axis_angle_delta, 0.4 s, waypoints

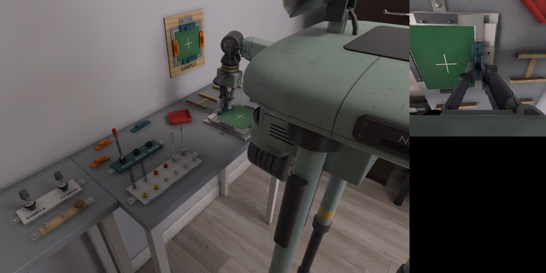R 591 -238 57, 8 1 -100, 100 5 8, 11. Base. Camera -14 483 567, 58 -57 -58, -71 -70 -3

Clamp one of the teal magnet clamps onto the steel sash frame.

position: 0.0 0.0 -0.4; rotation: 0.88 -0.44 -0.18 0.1; gripper: 0.0
base: 0.0 0.0 0.0
